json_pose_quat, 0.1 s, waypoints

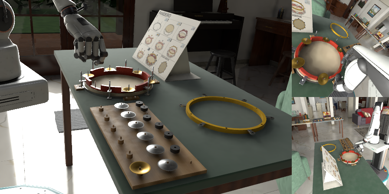R 415 45 96, 1 0 -100, 25 -97 0, 29, tips 23 32 155, 23 101 156, 9 62 105, -14 57 94, -30 55 84. Base. Camera -146 -936 426, 61 69 -38, 76 -64 6
{"arm": {"position": [0.415, 0.045, 0.096], "rotation": [0.001, -0.992, -0.124, -0.003], "gripper": 0.029, "thumb": [0.023, 0.032, 0.155], "index": [0.023, 0.101, 0.156], "middle": [0.009, 0.062, 0.105], "ring": [-0.014, 0.057, 0.094], "little": [-0.030, 0.055, 0.084]}, "base": [0.000, 0.000, 0.000]}

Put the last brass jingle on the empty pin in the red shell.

{"arm": {"position": [0.376, -0.064, 0.099], "rotation": [-0.001, -0.991, 0.135, 0.003], "gripper": 0.028, "thumb": [0.023, 0.033, 0.155], "ring": [-0.014, 0.057, 0.093]}, "base": [0.000, 0.000, -0.001]}
